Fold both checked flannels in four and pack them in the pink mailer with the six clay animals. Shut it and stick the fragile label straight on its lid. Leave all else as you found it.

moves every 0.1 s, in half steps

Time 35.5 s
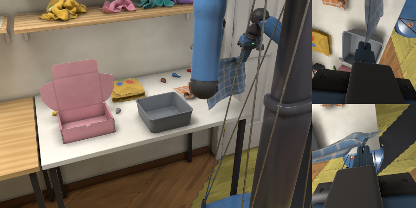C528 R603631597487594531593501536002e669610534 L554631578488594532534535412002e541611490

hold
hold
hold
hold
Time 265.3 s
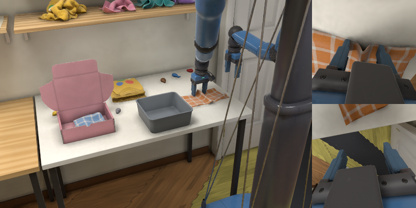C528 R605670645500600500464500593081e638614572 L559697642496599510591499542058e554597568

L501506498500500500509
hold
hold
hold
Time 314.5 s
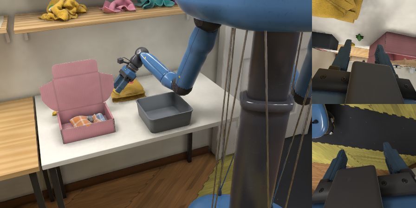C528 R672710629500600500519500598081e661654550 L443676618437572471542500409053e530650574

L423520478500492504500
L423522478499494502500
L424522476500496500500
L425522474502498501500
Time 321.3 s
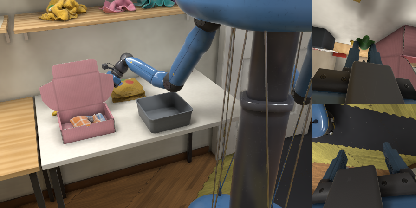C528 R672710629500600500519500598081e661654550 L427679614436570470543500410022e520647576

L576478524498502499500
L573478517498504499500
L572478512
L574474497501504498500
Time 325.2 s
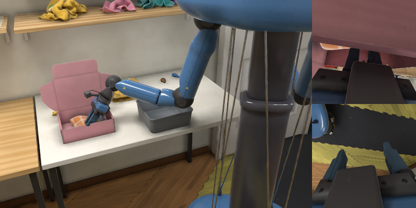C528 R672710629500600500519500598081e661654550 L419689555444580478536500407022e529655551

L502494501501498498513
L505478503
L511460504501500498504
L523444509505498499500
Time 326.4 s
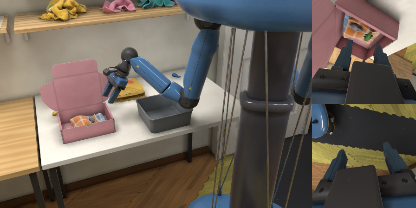C528 R672710629500600500519500598081e661654550 L444663570451587494554525420047e536656552

L562490552527478493500
L562490557527478493500
L561492559527478493503
L559492562527478493500
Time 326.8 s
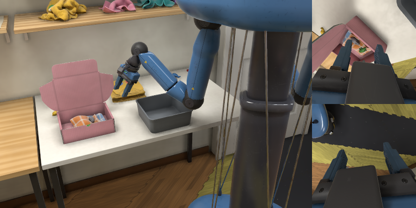C528 R672710629500600500519500598081e661654550 L458661582456589504568537437050e541657552

L559494565527478493500
L558496567529478494500
L557496568529478494504
L557496568527478493500
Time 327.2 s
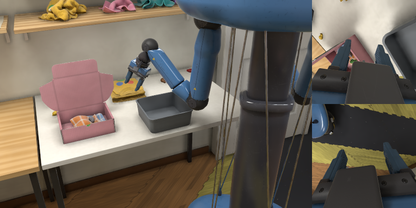C528 R672710629500600500519500598081e661654550 L471659597458589516579545458054e546657551

L555498569525478494500
L554502571521480492500
L554504573517480487500
L556506579515482483500
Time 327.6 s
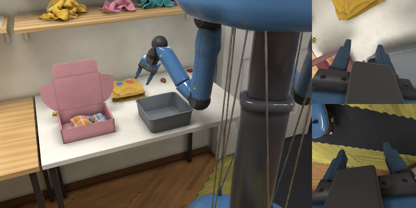C528 R672710629500600500519500598081e661654550 L483659612460589523587544479054e547657552

L558510583513482482500
L556512586514482485500
L555514588514482485500
L555518588514482485500
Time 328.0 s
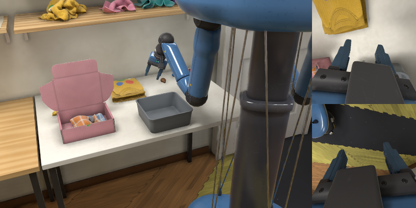C528 R672710629500600500519500598081e661654550 L496662631468591526594535495054e545656559

L550518589514482485500
L545520589515480483500
L542522587515480483500
L536522586514482485500
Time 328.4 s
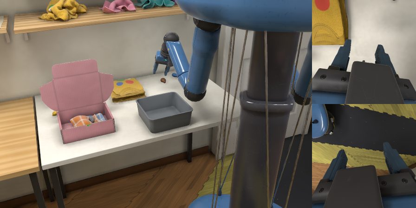C528 R672710629500600500519500598081e661654550 L506667650474591531596523513054e544655568

L528522583512482484500
L521524579511482485500
L514528575508484486500
L510534573505484487500
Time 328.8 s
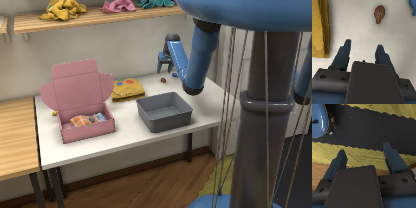C528 R672710629500600500519500598081e661654550 L511672668479592534596511527054e543651578

L510538571504484489500
L507540564504486489500
L502538557503486490500
L499532546502490492500
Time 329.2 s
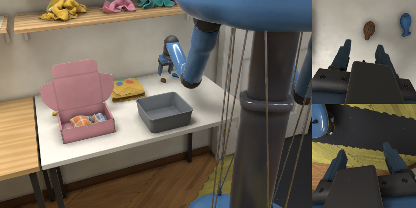C528 R672710629500600500519500598081e661654550 L512681682483593534592503538054e541647587

L497522533501492494500
L497512517
hold
hold
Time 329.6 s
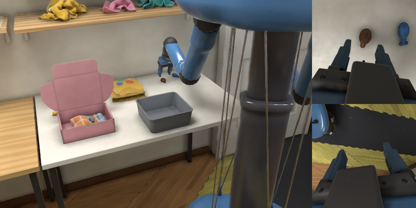C528 R672710629500600500519500598081e661654550 L512684686484593533591500541054e541645591

hold
L498514508503502499500
L495530516503504499500
L494536518500506500500
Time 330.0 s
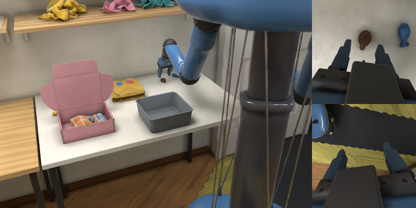C528 R672710629500600500519500598081e661654550 L512688688485593535592500540054e540645591

L494534518500506500497
L495534516500504500500
L494532515500504500500
L497518510
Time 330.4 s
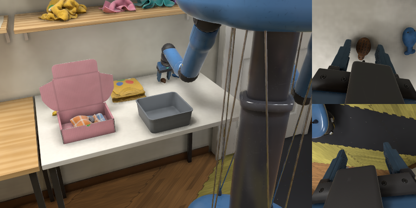C528 R672710629500600500519500598081e661654550 L510695692487593535593500536052e539643594

L499506502
hold
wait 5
L501500498
hold
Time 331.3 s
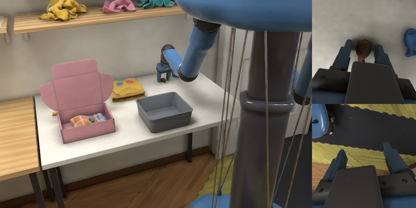C528 R672710629500600500519500598081e661654550 L510696692487593535593500536051e539643594

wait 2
L500500500500500500497
L500500500500500500496
L500498500
hold
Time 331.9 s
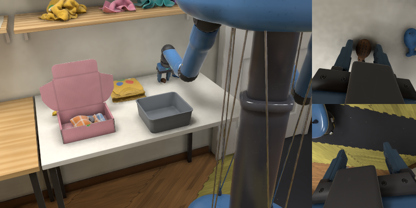C528 R672710629500600500519500598081e661654550 L510696692487593535593500536047e539643594

L500498500500500500497
hold
L500500500500500500497
hold
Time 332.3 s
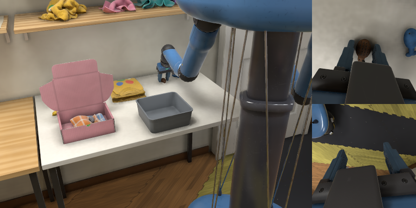C528 R672710629500600500519500598081e661654550 L510696692487593535593500536041e539643594

L500500500502500501497
hold
L501500498500500500497
hold
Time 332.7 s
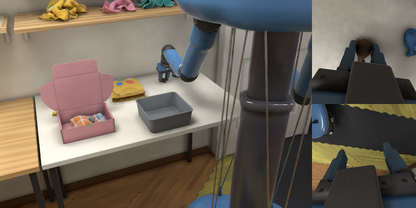C528 R672710629500600500519500598081e661654550 L510696692486592536593500536035e539643594

L500498500500500500497
hold
L500500500500500500497
hold
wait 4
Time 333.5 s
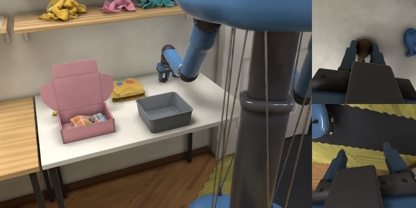C528 R672710629500600500519500598081e661654550 L510696692486592536593500536033e539643594

L502478489
L501454478
L502440464502500501500
L504434454
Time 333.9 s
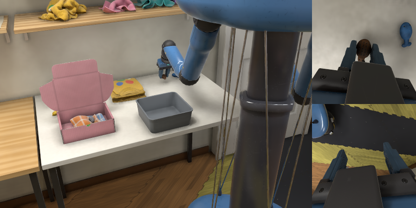C528 R672710629500600500519500598081e661654550 L511686686486592536593500536033e540645590

L500438440502498501500
L495446430503496502500
L486454420503494502500
L482458415504494500500
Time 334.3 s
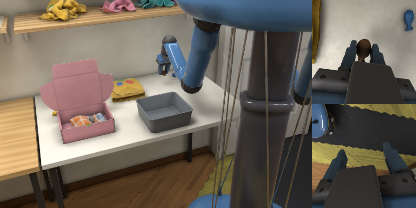C528 R672710629500600500519500598081e661654550 L509674670484591539592500539033e542651579

L477462412504494500500
L474468410503496502500
L473478412503496502500
L471484416502494501500
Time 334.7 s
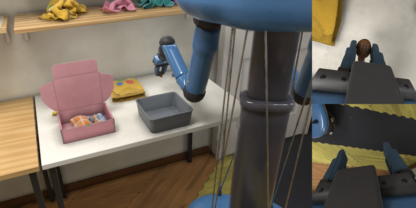C528 R672710629500600500519500598081e661654550 L504668651481589541591499542033e543655565

L468488416502494501500
L466490415499494502500
L463492413499494502500
L460492414500494500500
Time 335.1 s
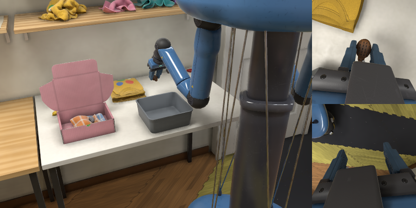C528 R672710629500600500519500598081e661654550 L496666632479589541589500546033e547657554

L455494414500494500500
L453494414500494500500
L452494416500494500500
L448496419499494502500
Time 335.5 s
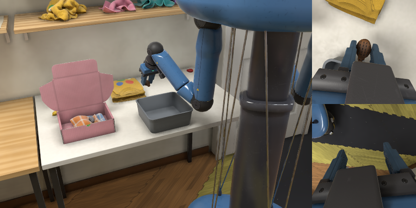C528 R672710629500600500519500598081e661654550 L486665613478589540587499550033e550658548

L443498423499494502500
L440496428500492500500
L439498434500492500500
L438500440499494502500
